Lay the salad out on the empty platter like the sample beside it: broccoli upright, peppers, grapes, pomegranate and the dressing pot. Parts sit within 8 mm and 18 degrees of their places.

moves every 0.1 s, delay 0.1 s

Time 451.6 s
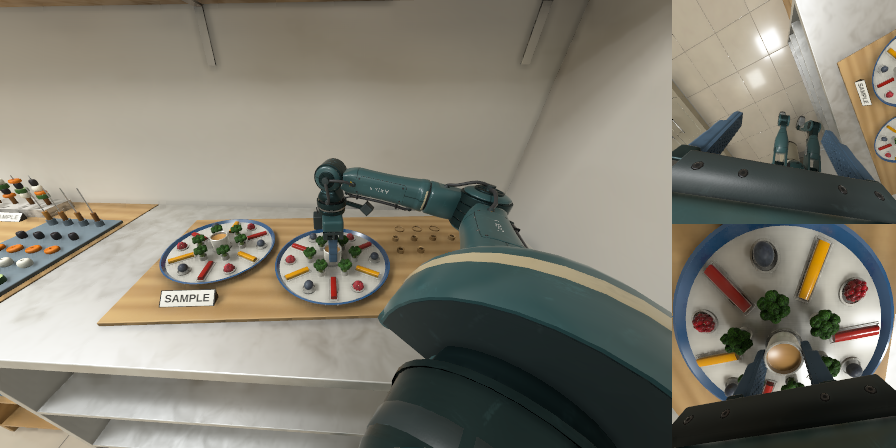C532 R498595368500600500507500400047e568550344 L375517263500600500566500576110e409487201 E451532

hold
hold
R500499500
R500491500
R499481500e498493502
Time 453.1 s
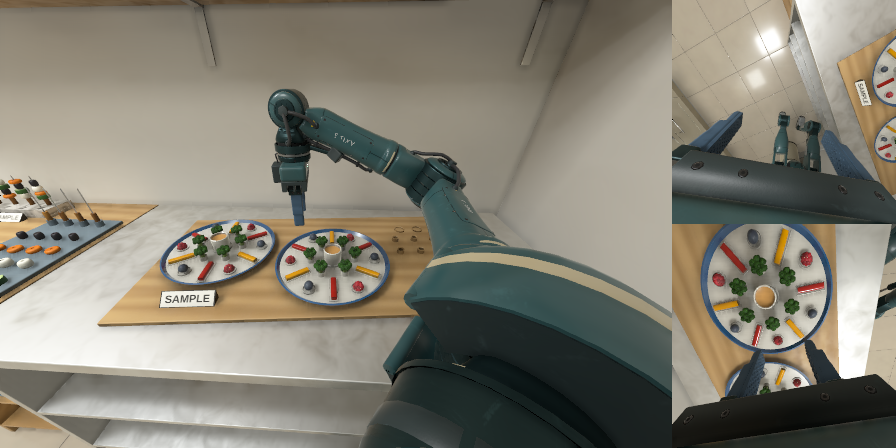C532 R480561361500600500507500400057e547539351 L375517263500600500566500576110e409486200 E451532

R500500500
hold
hold
hold
hold
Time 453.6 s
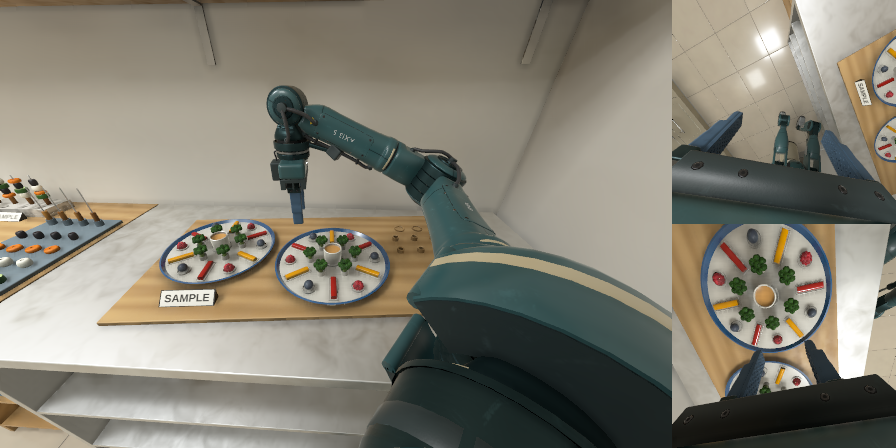C532 R480561361500600500507500400057e547538351 L375517263500600500566500576110e409487201 E451532

hold
hold
hold
hold
hold
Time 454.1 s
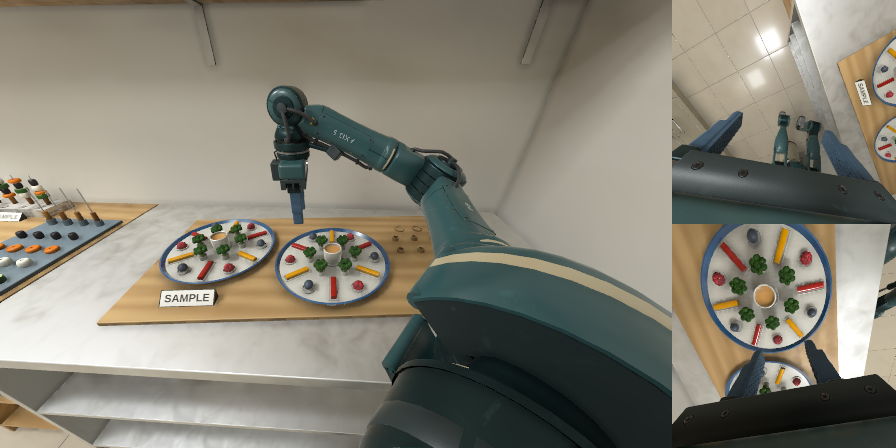C532 R480561361500600500507500400057e547538351 L375517263500600500566500576110e409487201 E451532

done
